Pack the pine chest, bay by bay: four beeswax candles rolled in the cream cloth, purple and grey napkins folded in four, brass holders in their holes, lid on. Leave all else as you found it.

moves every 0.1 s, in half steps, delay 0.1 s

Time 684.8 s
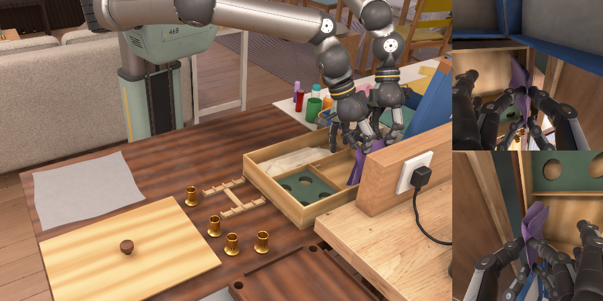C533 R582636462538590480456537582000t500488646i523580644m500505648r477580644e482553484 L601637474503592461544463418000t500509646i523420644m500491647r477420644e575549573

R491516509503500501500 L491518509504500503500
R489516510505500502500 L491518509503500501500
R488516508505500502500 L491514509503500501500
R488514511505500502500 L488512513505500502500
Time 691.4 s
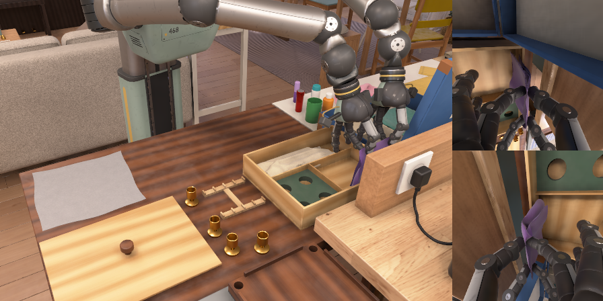C533 R584634459537591481456536582000t500488646i523580644m500505648r477580644e484554486 L603635471502592462544465418000t500509646i523420644m500491647r477420644e574551569

R500506496 L502506495
R497508499 L497508499
R493512504503500501500 L496510505
R490516507 L493514508503500501500
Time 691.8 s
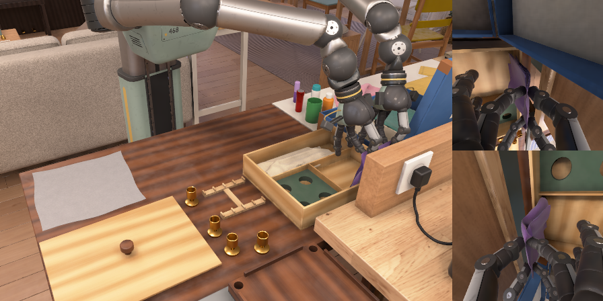C533 R585636458538591481456536582000t500488646i523580644m500505648r477580644e484555487 L603637470503592461544464418000t500509646i523420644m500491647r477420644e573552568

R491516509503500501500 L491516509505500502500
R491516509504500503500 L490516507505500502500
R491514509505500502500 L491514509504500503500
R489514510505500502500 L490512512504500503500
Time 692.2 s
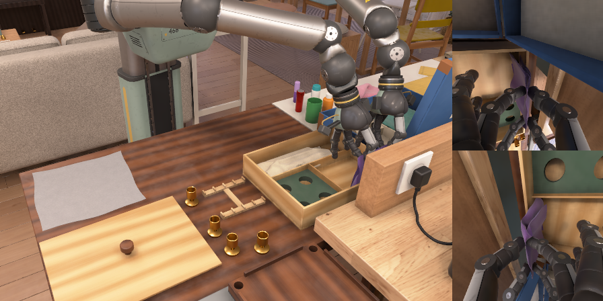C533 R583640460536592483455533583000t500488646i523580644m500505648r477580644e484557486 L602641472502593464545467417000t500509646i523420644m500491647r477420644e573554567

R488510511506502504500 L491510513506500504500
R488508515506500504500 L489508514508500503500
R488506515506500504500 L488506515508500503500
R486506516509500504500 L487504518506500504500
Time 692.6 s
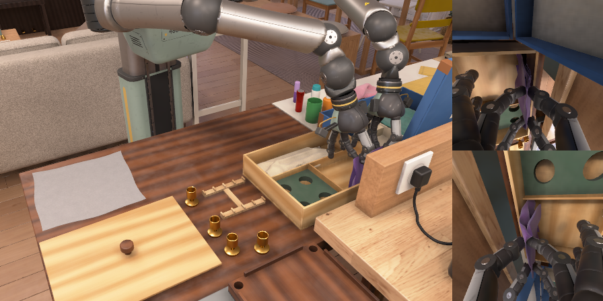C533 R582643462534593487455528585000t500488646i523580644m500505648r477580644e484558486 L601644474499595469545472415000t500509646i523420644m500491647r477420644e572555566

R487504518509500504500 L487502518507500505500
R487504518507500505500 L488502517509500504500
R487504518507500505500 L488504517509500504500
R488504515508500503500 L487506518509500504500
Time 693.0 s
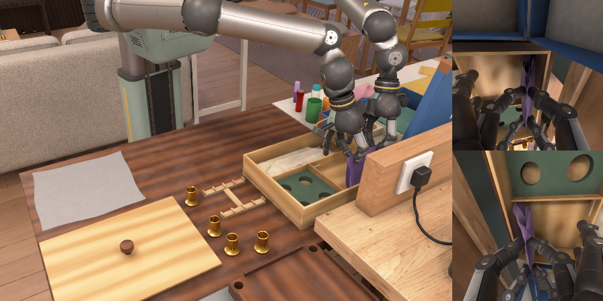C533 R580644466531595493454522586000t500488646i523580644m500505648r477580644e485559486 L599644478496596473546478414000t500509646i523420644m500491647r477420644e572554566

R488506515508500503500 L488506517508500503500
R485508514506500504500 L488506515506500504500
R486508516506500504500 L488506515506500504500
R488508515506500504500 L490506516506500504500
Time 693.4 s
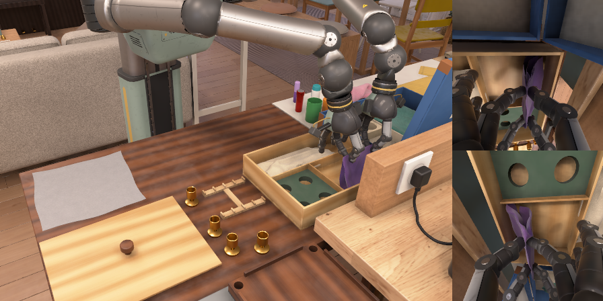C533 R578646469528596498454515587000t500488646i523580644m500505648r477580644e485560486 L597646481493598479547485413000t500509646i523420644m500491647r477420644e571554565

R489506514505500502500 L489506514505500502500
R492504511504500503500 L492506511505500502500
R492502506 L493502508
R494500505503500501500 L494500505
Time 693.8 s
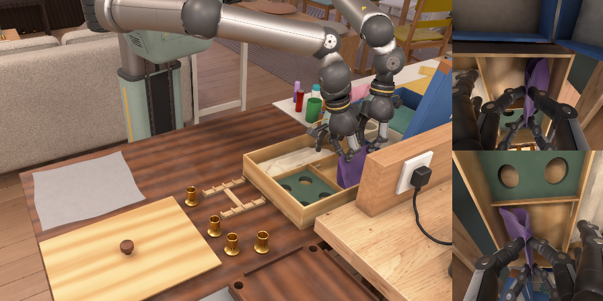C533 R576648472526597502453511588000t500488646i523580644m500505648r477580644e485561486 L595648484491598483547489412000t500509646i523420644m500491647r477420644e571555564

hold
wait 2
L498496501
R496494500497500499500 L498494501
R496488497 L498488501497500499500
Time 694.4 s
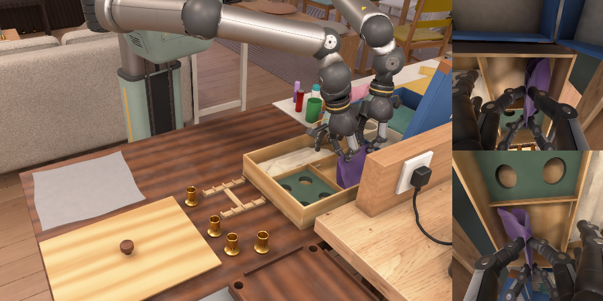C533 R576648472526597503453510588000t500488646i523580644m500505648r477580644e485561486 L595648484491598483547489412000t500509646i523420644m500491647r477420644e571555564

R498484496496500497500 L499484498496500497500
R498480496496500497500 L501480497496500497500
R498476496494500496500 L498476496494500496500
R499474494494500496500 L499472494494500496500
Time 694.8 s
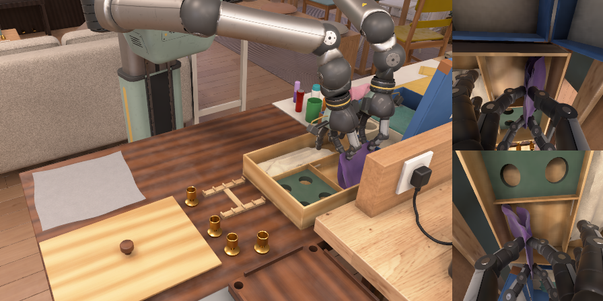C533 R577645471527596500453513587000t500488646i523580644m500505648r477580644e484559485 L596645483492598481547487413000t500509646i523420644m500491647r477420644e571553565

R499472494494500496500 L500472496494500496500
R501474493494500496500 L502474495494500496500
R503474492494500496500 L503476492492500497500
R503474492491500496500 L504476489491500496500
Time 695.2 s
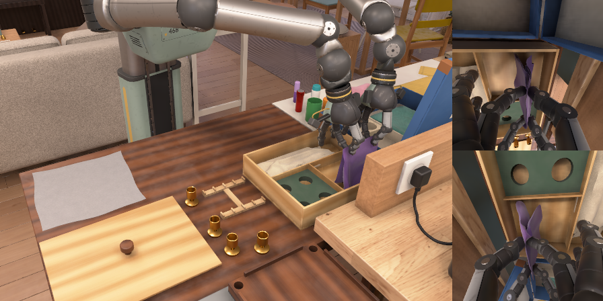C533 R577640470530595496454518587000t500488646i523580644m500505648r477580644e483555484 L597640482495597477546482413000t500509646i523420644m500491647r477420644e573550569

R503476492490500494500e497482504 L504476491491500496500
R504478489491500496500 L504478491491500496500
R505482488491500496500 L504482489491500496500
R505488488493500495500 L505486488493500495500
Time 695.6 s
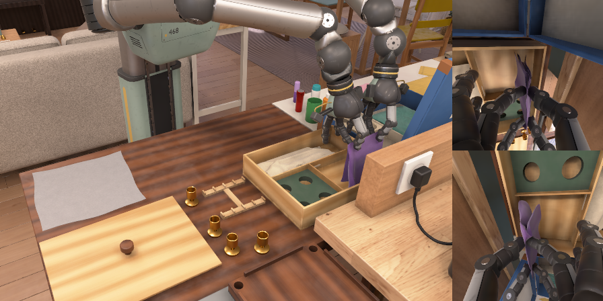C533 R579635467533594489454526585000t500488646i523580644m500505648r477580644e482551485 L598635479498595470546474415000t500509646i523420644m500491647r477420644e574549572

R504492487493500495500 L507492487493500495500
R505496484494500496500 L506498486494500496500
R506500486494500496500 L506502486494500496500
R505504488 L504504487
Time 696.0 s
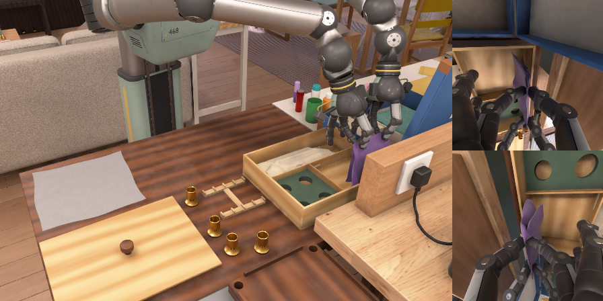C533 R581633464536592484455532584000t500488646i523580644m500505648r477580644e482551485 L600634476501594465545469416000t500509646i523420644m500491647r477420644e575549572

R504504489496500497500 L505504488496500497500
R501506493 L501506493
R498508496 L499508498497500499500
R496510500 L496508502
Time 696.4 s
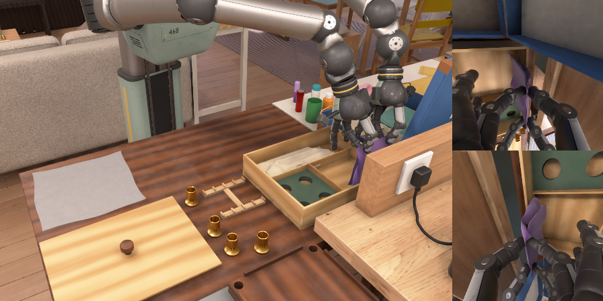C533 R583634461537591482456534583000t500488646i523580644m500505648r477580644e483552486 L602635473502593463544466417000t500509646i523420644m500491647r477420644e574551571

R494510505 L494510505500500500500
R490512507503500501500 L491512509503500501500
R488512508 L491512509
R488512508503500501500 L491510509503500501500
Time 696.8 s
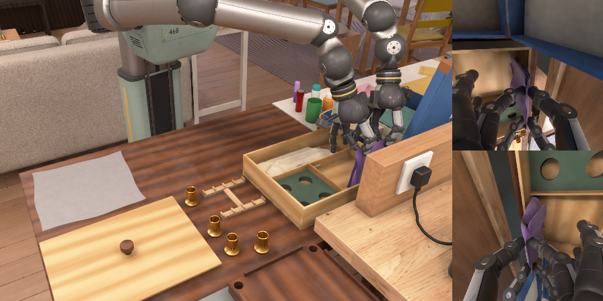C533 R582637462537591482456534583000t500488646i523580644m500505648r477580644e483554485 L601638474502593463544466417000t500509646i523420644m500491647r477420644e575552572

R491510509503500501500 L491510509504500503500
R493508508503500501500 L491510509
R492508506 L494508505503500501500
R494504505501500502500 L496504505
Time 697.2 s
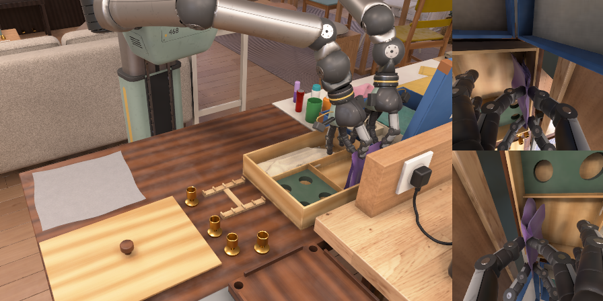C533 R581640464536592484455532584000t500488646i523580644m500505648r477580644e482555484 L600641476500594465545468416000t500509646i523420644m500491647r477420644e576553572

R495502503
L496498502
hold
hold
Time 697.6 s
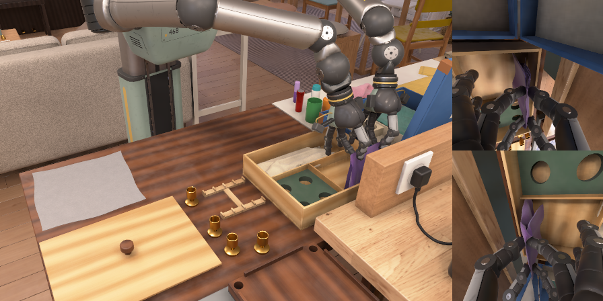C533 R581641464535592485455531584000t500488646i523580644m500505648r477580644e482555484 L600642476500594465545469416000t500509646i523420644m500491647r477420644e575553572

L496498502
hold
hold
R496496502502500499500 L496496502
R495492503 L496492502502500499500
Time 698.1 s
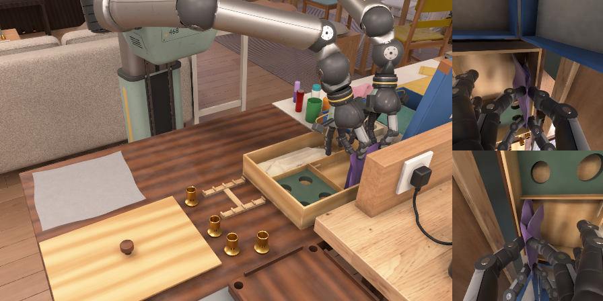C533 R581641464535592485455531584000t500488646i523580644m500505648r477580644e482555484 L600642476500594465545469416000t500509646i523420644m500491647r477420644e576553572

R495486503503500501500 L495486503503500501500
R495482503504500503500 L493480504504500503500
R493476504505500502500 L496474505505500502500
R493470504505500502500 L496470505506500504500
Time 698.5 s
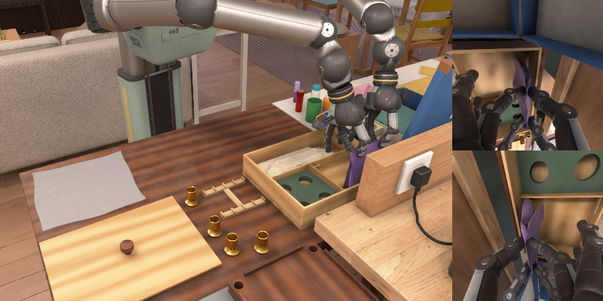C533 R580639465534593487455529584000t500488646i523580644m500505648r477580644e482554484 L599639477499594467545471416000t500509646i523420644m500491647r477420644e575552571

R492468506506500504500 L492470506506500504500
R489470510507500505500 L489470510508500503500
R487474514509500504500 L489472514509500504500e479482477
R487476514509500504500 L486476516510500506500
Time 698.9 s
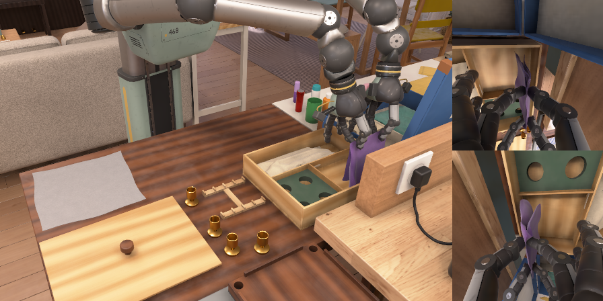C533 R579633466532594491454523586000t500488646i523580644m500505648r477580644e482551485 L598633478497596472546476414000t500509646i523420644m500491647r477420644e572548569

R482482518510500506500 L483480520511500504500
R482484522510500506500 L482482522511500504500
R482486522510500506500 L483484524510500506500
R482486522510500506500 L485486523510500506500
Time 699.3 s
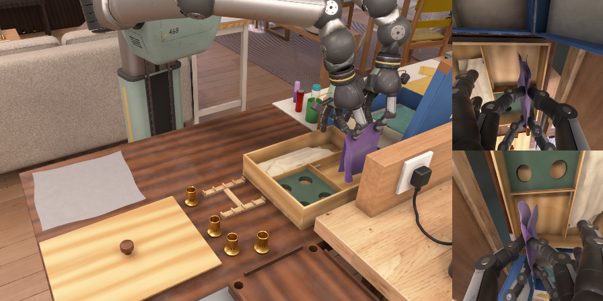C533 R577629469529596497453516587000t500488646i523580644m500505648r477580644e482549486 L596629482494597478547484413000t500509646i523420644m500491647r477420644e570544567

R485488519509500504500 L485488519509500504500
R487490514506500504500 L486490516508500503500
R489494510t500508497 L490492512
R493496508503500501500 L493496508503500501500
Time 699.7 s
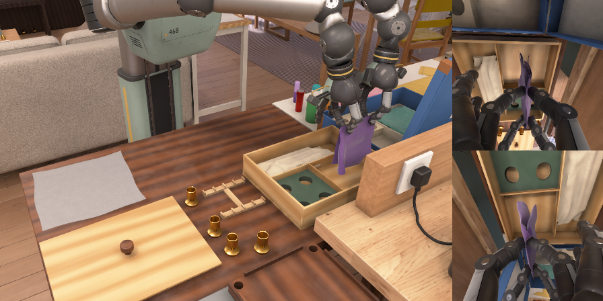C533 R574626474525597504453508588000t500488646i523580644m500505648r477580644e482548486 L593627486490598485547492412000t500509646i523420644m500491647r477420644e568542566

L496498505
hold
hold
R494498501
hold
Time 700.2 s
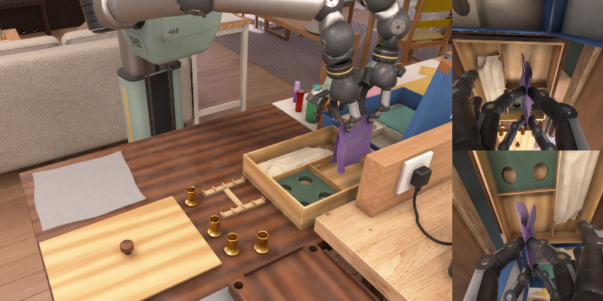C533 R574626475524597505453507588000t500488646i523580644m500505648r477580644e482547486 L593626487489599487547493412000t500509646i523420644m500491647r477420644e568542566

hold
hold
hold
hold
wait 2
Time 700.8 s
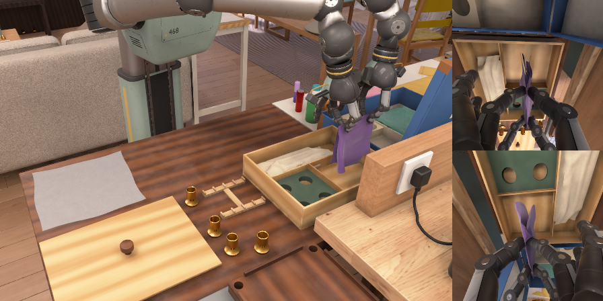C533 R573626475524597505453507588000t500488646i523580644m500505648r477580644e482547486 L593626487489599487547493412000t500509646i523420644m500491647r477420644e568542566

hold
R497500499 L497498499
R498500496497500499500 L501500497497500499500
R501502493496500497500 L504502494495500498500
R505504488494500496500 L504504491494500496500
R508506485490500494500 L506506486491500496500
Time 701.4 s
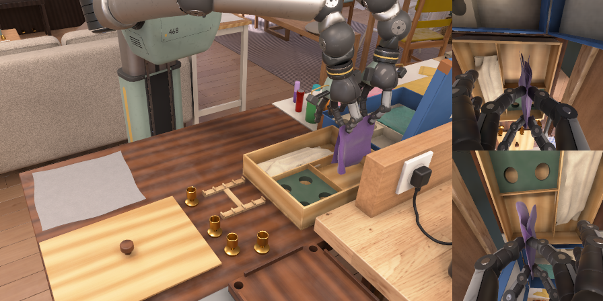C533 R574626474525597504453509588000t500488646i523580644m500505648r477580644e482548486 L593627486490598485547491412000t500509646i523420644m500491647r477420644e569542567

R511506481489500492500 L511508481490500494500
R511508478490500494500 L512508480489500492500
R511508478488500495500 L511508477487500493500
R510508479487500493500 L511510478488500495500
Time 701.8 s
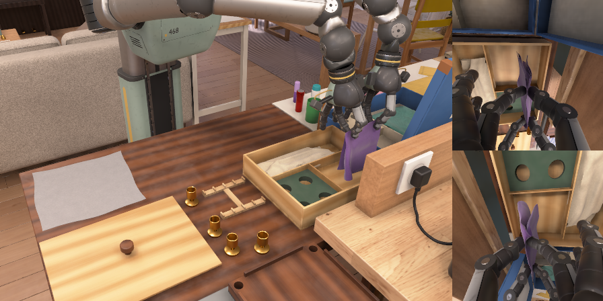C533 R577628470529596497453517587000t500488646i523580644m500505648r477580644e482549486 L596629482494597478546483413000t500509646i523420644m500491647r477420644e570544568

R510510479489500492500 L512512480488500495500
R509512482490500494500 L511512481490500494500
R507514483491502496500 L510514484491498496500
R508516485494500496500 L508514485491500496500
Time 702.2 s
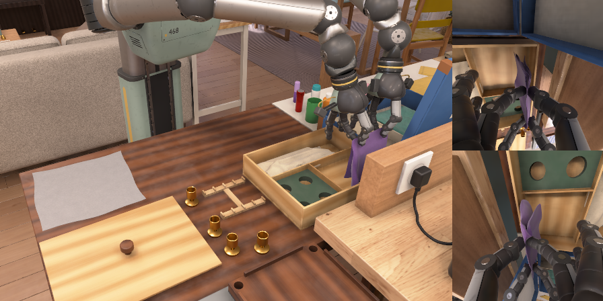C533 R580631465533594489454526585000t500488646i523580644m500505648r477580644e483551486 L599632477498596470545475415000t500509646i523420644m500491647r477420644e572547568

R506516486494500496500 L505518488494500496500
R504518489494500496500 L504518489496500497500
R501518493 L502518490496500497500
R500518496 L500518496
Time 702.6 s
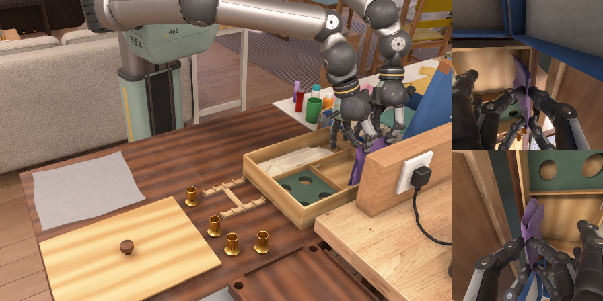C533 R582635461535592485455531584000t500488646i523580644m500505648r477580644e484554486 L602636474500594466545470416000t500509646i523420644m500491647r477420644e572551568

R497518499499500498500 L498520501
R495520503 L496518502
R493518504503500501500 L496518505
R492514506 L493514508503500501500
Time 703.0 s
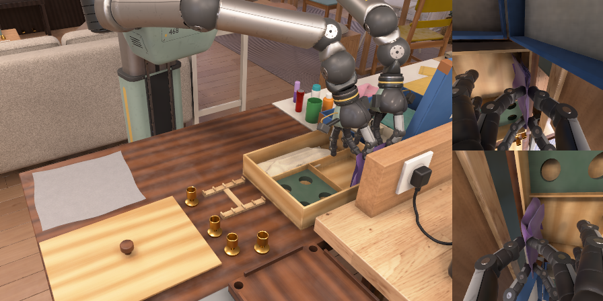C533 R583640461536592484455532584000t500488646i523580644m500505648r477580644e484557486 L602640473501594465545469416000t500509646i523420644m500491647r477420644e573553568

R492512511504500503500 L492512511506500504500
R489510514506500504500 L488508513506500504500
R488506515508500503500 L489504514506500504500
R487504514509500504500 L488502517508500503500
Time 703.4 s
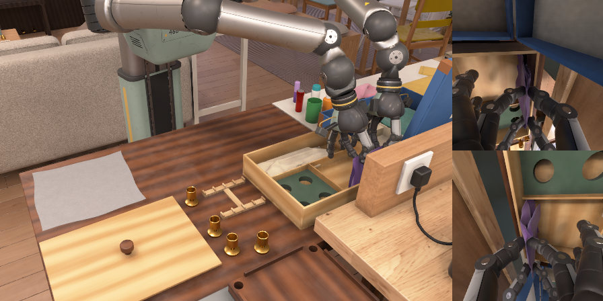C533 R582643463534593488455528585000t500488646i523580644m500505648r477580644e485558486 L601644475499595468545472415000t500509646i523420644m500491647r477420644e573555567

R488504515509500504500 L488502515509500504500
R487504518509500504500 L488504517509500504500
R486506516507500505500 L488506517509500504500
R488506515506500504500 L486506516508500503500
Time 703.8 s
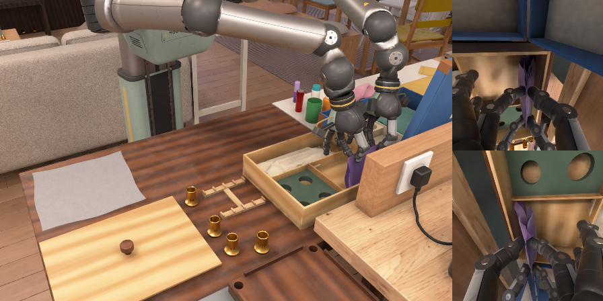C533 R580644466531595494454521586000t500488646i523580644m500505648r477580644e485559486 L599645478496597474546479414000t500509646i523420644m500491647r477420644e572555565

R488506515506500504500 L487506518506500504500
R486506516506500504500 L488506517506500504500
R487508518506500504500 L490506516506500504500
R487510514506500504500 L488508515506500504500
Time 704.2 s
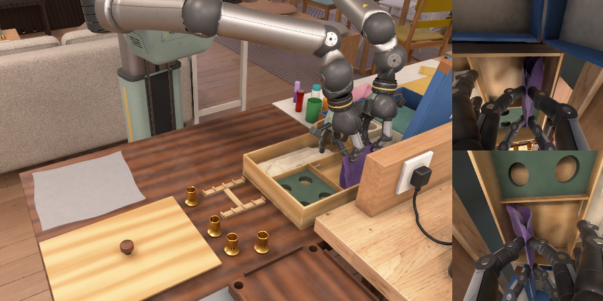C533 R578646470528596498453515587000t500488646i523580644m500505648r477580644e485560486 L597646482493598479547485413000t500509646i523420644m500491647r477420644e571555565

R488510513506500504500 L488510515506500504500
R488510515505500502500 L489512514505500502500
R488512515505500502500 L492512515505500502500
R488512513 L489512514
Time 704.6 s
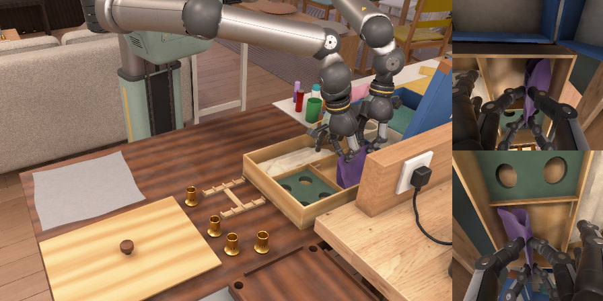C533 R576649473526597503453510588000t500488646i523580644m500505648r477580644e485561486 L595649485491598483547490412000t500509646i523420644m500491647r477420644e571555564

R490512512503500501500 L488512513503500501500
R490512512503500501500 L491512513503500501500
R489512514504500503500 L491512513504500503500
R488514513504500503500 L490514512504500503500
